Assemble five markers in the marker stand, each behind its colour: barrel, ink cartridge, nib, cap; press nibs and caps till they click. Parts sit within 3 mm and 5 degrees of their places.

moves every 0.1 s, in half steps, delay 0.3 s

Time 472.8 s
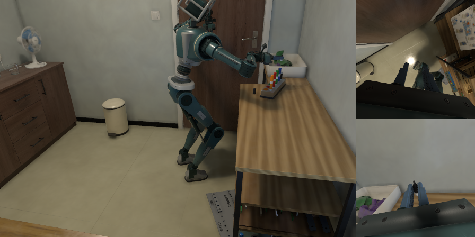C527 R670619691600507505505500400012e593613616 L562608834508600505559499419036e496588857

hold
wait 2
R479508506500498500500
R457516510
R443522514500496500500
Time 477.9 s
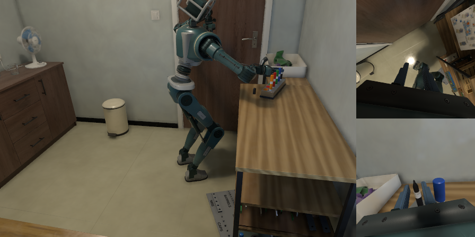C527 R675642698599507509510500400030e595623624 L562608834508600505559499419036e496588857

R466410496
R482406498
R491420499502498499497
R500446506507490495500
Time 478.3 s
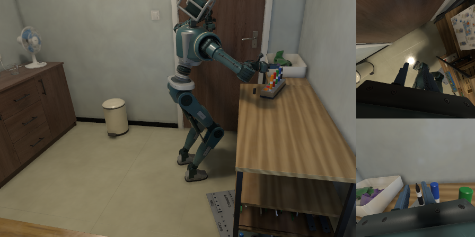C527 R666633697599507510510500400030e592621620 L562608834508600505559499419036e496588857

R508470514512484491500
R512480519515478488500
R512478521516474487500
R512476521517472489500
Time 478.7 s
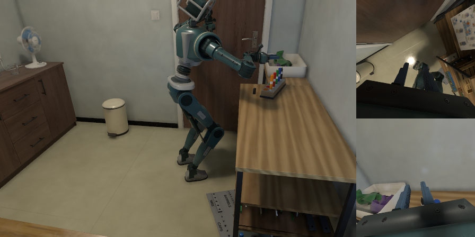C527 R664618698599504514514503401027e593615617 L562608834508600505559499419036e496588857

R513478523514470492500
R511480523513466495500
R511482522512464497500
R511484522509464501500
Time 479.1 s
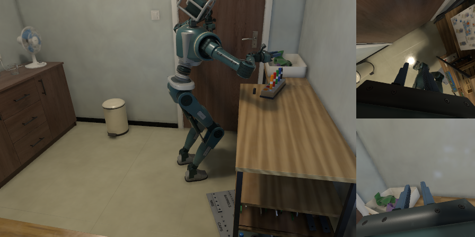C527 R668613703593493535536513408027e590613613 L562608834508600505559499419036e496588857

R511484522506462504500
R510486520501462508500
R511490517496462512500
R508494516494464517500
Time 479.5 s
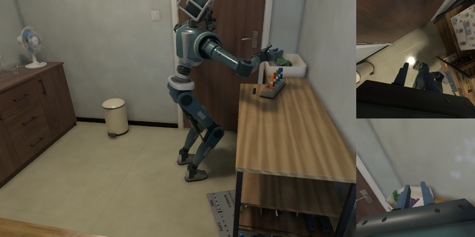C527 R670609707582489556557519420027e588611611 L562608834508600505559499419036e496588857

R508498514491466521500
R504502511487472522500
R505504507486480520500
R505506502485484523500e518438508
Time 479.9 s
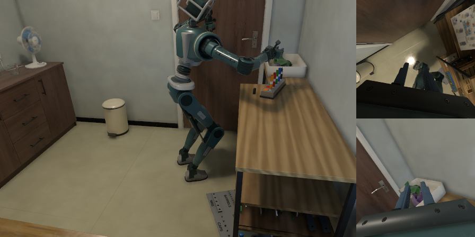C527 R672608711565499576574525437027e589607611 L562608834508600505559499419036e495588857

R505510502481484529500
R506514500474486534500e521436520
R506516498470492538500e524434527
R506520493467498541500
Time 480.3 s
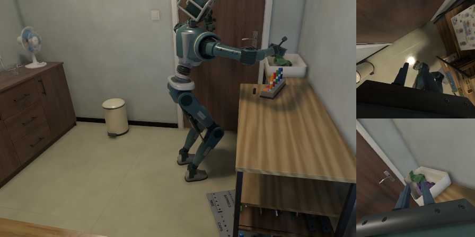C527 R673609712549521585578533447027e594590612 L562608834508600505559499419036e496588857

R506522489465504542500
R505526485463508542500
R502526484460514541500
R502526482460520539500
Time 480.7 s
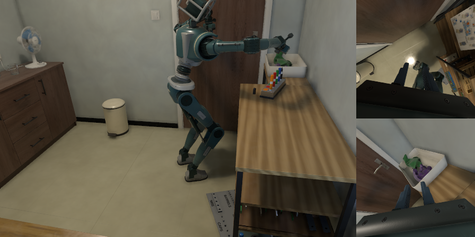C527 R674613711537549579571541442027e597580617 L562608834508600505559499419036e496588857

R501528480459524538500e524458557
R501528476458528536500e527474558
R499530475457530534500e528482560
R498528477459532531500e528490562
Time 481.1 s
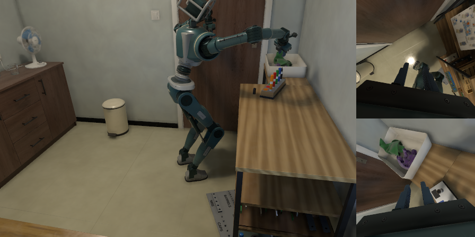C527 R675618707526578557550539423027e602567627 L562608834508600505559499419036e496588857

R498526477460534530500e530498566
R498524477463534527500
R496520478466534524500e523506558
R495518483471532520500e520514550
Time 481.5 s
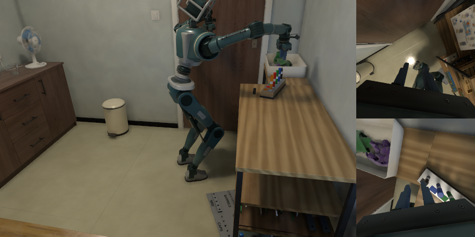C527 R675624702514596525522521405027e608563640 L562608834508600505559499419036e496588857

R498512490483520511500
R499504496
hold
hold
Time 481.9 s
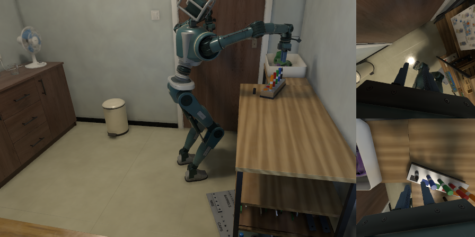C527 R674629698500600500496500400027e613564652 L562608834508600505559499419036e496588857

R503522501
R503544501
R502556499
R500552500
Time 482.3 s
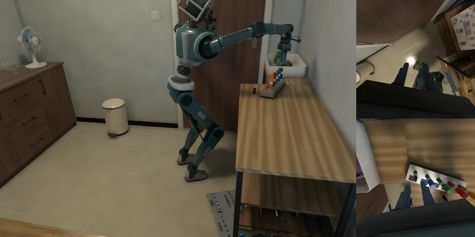C527 R674629697500600499495499400027e614565654 L562608834508600505559499419036e496588857

R500550500
R500544500
R500528500
hold
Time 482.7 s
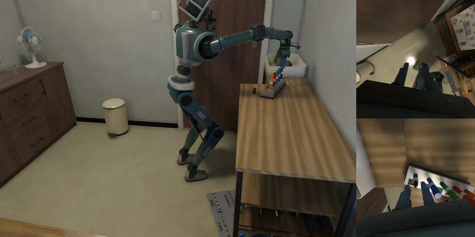C527 R675641697500600499496499400027e616570654 L562608834508600505559499419036e496588857

hold
R500500500500500500473
R500500500
hold
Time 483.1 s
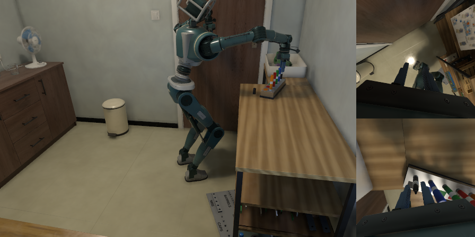C527 R674645697500600499496499400027e616572654 L562608834508600505559499419036e496588857

hold
hold
hold
hold
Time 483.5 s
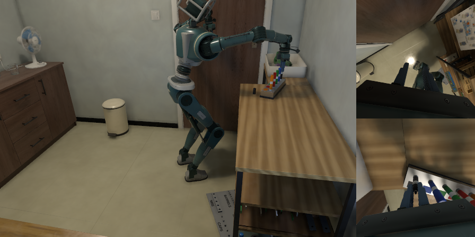C527 R674645697500600499496499400012e616572654 L562608834508600505559499419036e496588857

R500510500
R500518500
R499528498
R499536498
R499538496
R499534496
R499522496
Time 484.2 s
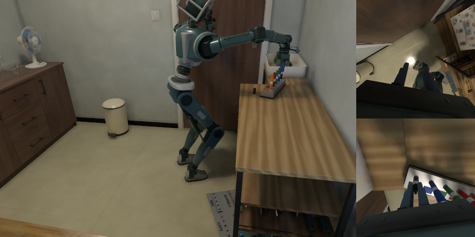C527 R675645698501600500496500400012e616572654 L562608834509600505559499419036e496588857

R499508496
R499496498
R499486498
R498484501
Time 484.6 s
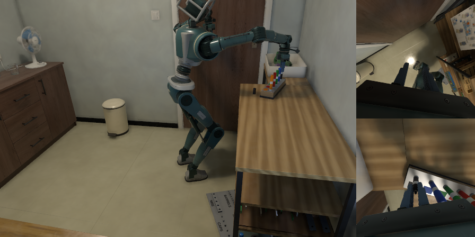C527 R675646698500600499496500400012e616573654 L562608834508600505559499419036e496588857

hold
R500498500
hold
hold
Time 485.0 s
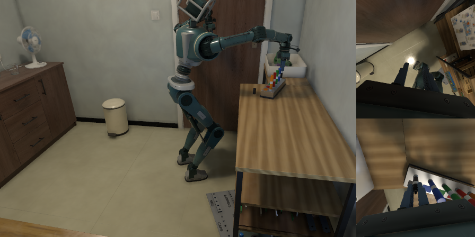C527 R674643697500600499496499400012e616572654 L562608834508600505559499419036e496588857

hold
R500510500
R500518500500500500513
R502516499
hold
R500502500
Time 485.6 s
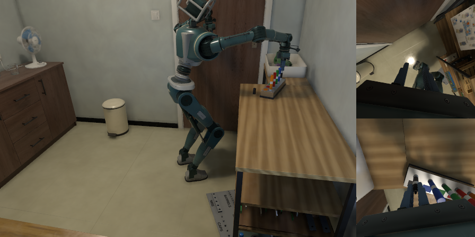C527 R675644697500600499496499400012e616572654 L562608834508600505559499419036e496588857

hold
hold
R500494500
R500464500
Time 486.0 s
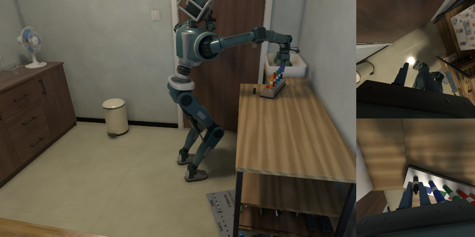C527 R675646697500600499496499400025e616573654 L562608834508600505559499419036e496588857

R495436498
R470430484500498500500e480454471
R442444467500492500507e466458436
R416482449500480500500e460488402
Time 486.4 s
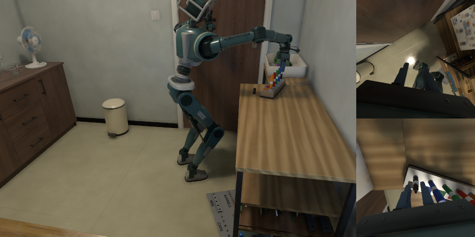C527 R675641697500600499496499400025e615570653 L562608834508600505559499419036e496588857

R399518439500470500500e452512388
R391534435501466502500
R389536436501464502500
R389538436499462503500e434550401
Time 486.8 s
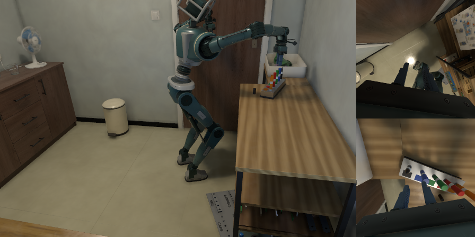C527 R663632691500600499503499400032e609565640 L562608834508600504559499419036e496588857

R391540435498464501500e428558410
R397548439500466500500e425562422
R409556448501470502500e428562438
R441566465499480503500e456550464
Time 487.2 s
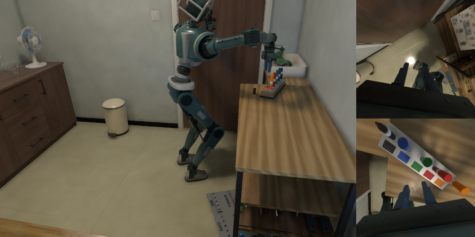C527 R640639677500600500529500404032e596572618 L562608834508600505559499419036e496588857

R475564484
R492542495
R497514499
R500500500500498500500
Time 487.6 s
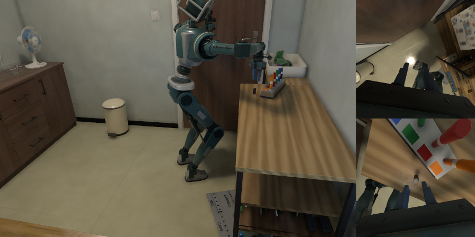C527 R621651667500600500548500412032e582584604 L562608834508600505559499419036e496588857

hold
R500500500500500500500
R500504500
R500516500
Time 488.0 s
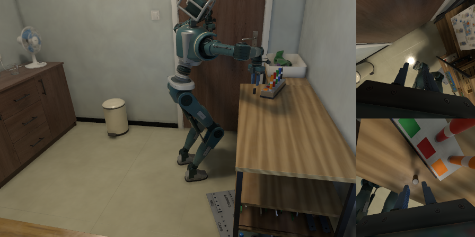C527 R620656666500600500549500413032e581585604 L562608834508600505559499419036e496588857

R502530499
R502538499
R500536500
R501534502e507516502
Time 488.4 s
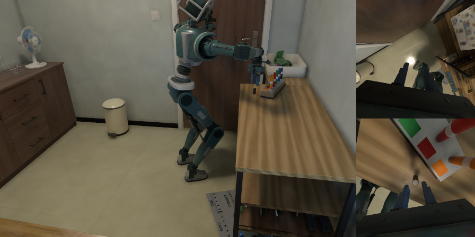C527 R620657666500600500549500413032e582586604 L562608834508600505559499419036e496588857

R501530502e505514502
R500520500e502504499
hold
hold
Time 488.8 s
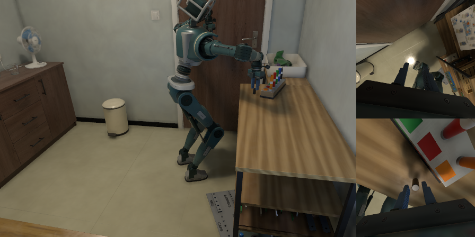C527 R620666666500600500550500413032e584588605 L562608834508600505559499419036e496588857

R500500500500502500468
hold
hold
hold
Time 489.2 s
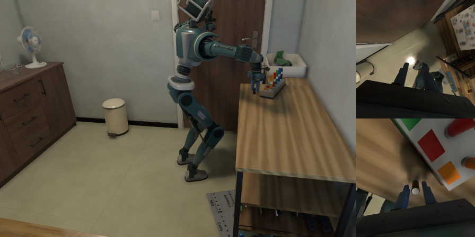C527 R620668666500600500550500413032e584588605 L562608834508600505559499419036e496588857

hold
hold
R500468500
R500436500
R500414500
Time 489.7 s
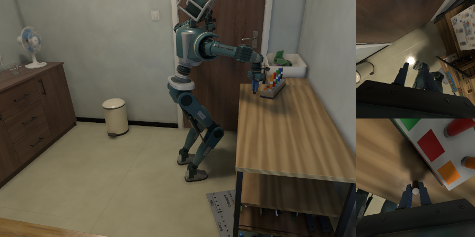C527 R620668666500600500549500413018e584588605 L562608834508600505559499419036e496588857

R500406500
R502402499
R505402502
R525410514500504500500
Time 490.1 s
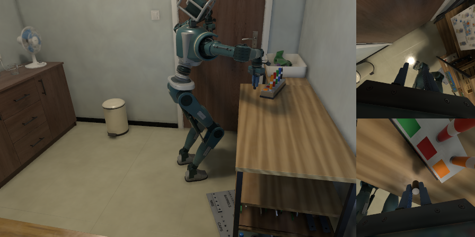C527 R621654666500600500549500413018e580586603 L562608834508600505559499419036e496588857

R548422529500510500500e543456533
R572450543498516501500
R592476554500520500500
R601494560500520500500
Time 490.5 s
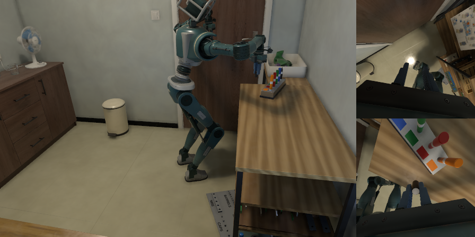C527 R624633668500600500547500412018e585580606 L562608834508600505559499419036e496588857

R603496561501520497500
R603496561501520497500e563478585
R605496560501522497500
R605498560499522498500
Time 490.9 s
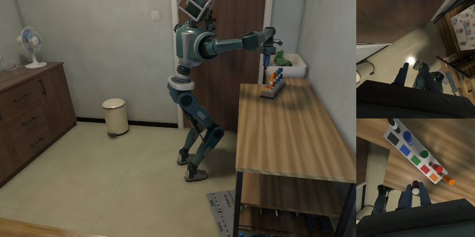C527 R641628678499600499535499407018e597574618 L562608834508600505559499419036e496589857

R599500556499520498500
R574514542501514497500
R546528525501508497500
R523522510499504498500
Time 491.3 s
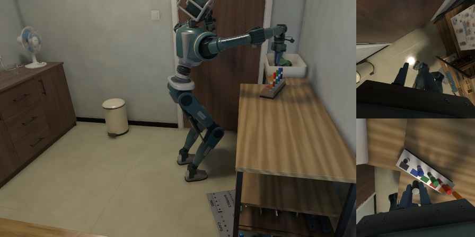C527 R666627693499600499519499402018e613571644 L562608834508600505559499419036e496588857

hold
R500502500
hold
hold
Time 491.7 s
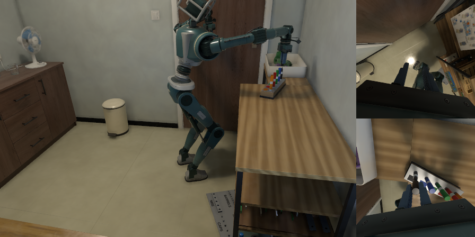C527 R675631698500600499513499401018e616574651 L562608834508600505559499419036e496588857

hold
R500508500
R500518500
R499528498
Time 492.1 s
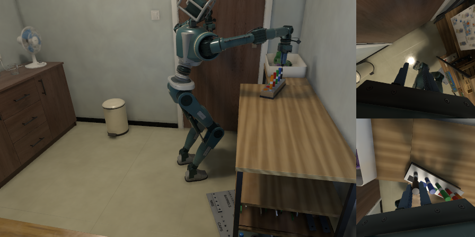C527 R675631697501600499513499401018e616574651 L562608834508600505559499419036e496588857

R500532500
R500534500
R500534500
R500530500
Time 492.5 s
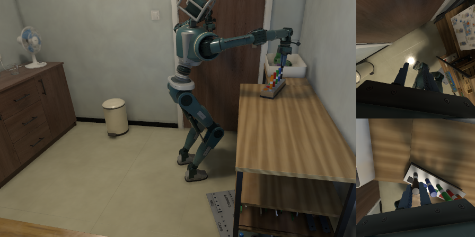C527 R675636697500600499513499401018e616576650 L562608834508600505559499419036e496588857

R500524500
R499530498
R501538497
hold
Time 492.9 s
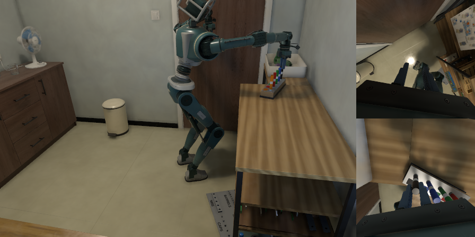C527 R675640698501600500513499401018e616578650 L562608834509600505559499419036e496588857

hold
R499524496
R499510496
R500498496
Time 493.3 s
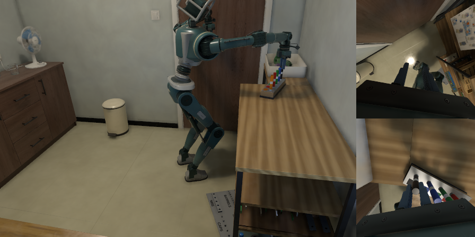C527 R675641698502600500513500401018e617578650 L562608834509600505559499419036e495588857

R501486497
hold
R500490500
hold
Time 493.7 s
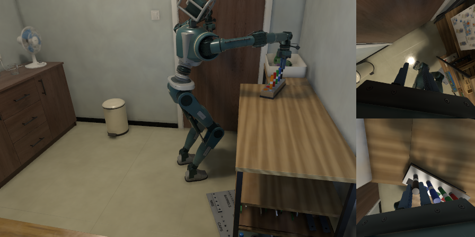C527 R675640697500600499513499401018e616578650 L562608834508600505559499419036e496588857

hold
hold
R500510500
R500518500500500500513
R499514498
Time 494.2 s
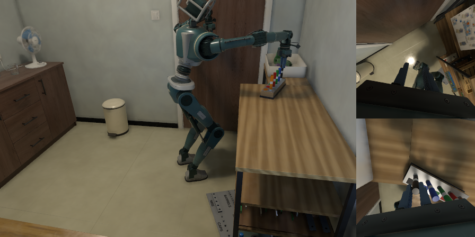C527 R675638697501600499513499401018e616577650 L562608834508600505559499419036e496588857

hold
hold
R502496499
R502470499e497480503
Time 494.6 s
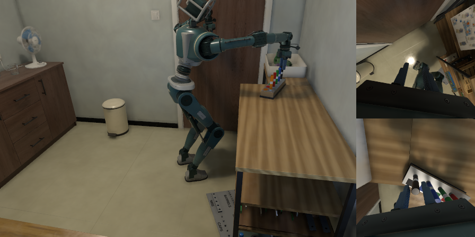C527 R675641697501600499513499401031e616578650 L562608834508600505559499419036e496588857

R496442500500500500513
R472426494
R443430486500496500518
R416454477500486500500
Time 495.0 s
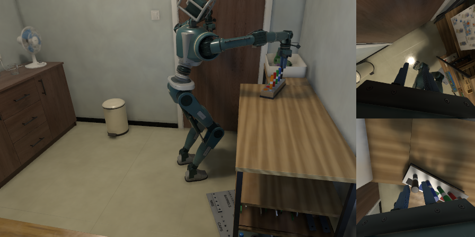C527 R675637697501600499513499401031e616577650 L562608834508600505559499419036e496588857

R397482472501478502500
R389500468501472502500
R386506467501470502500
R386506467499468503500e450508427
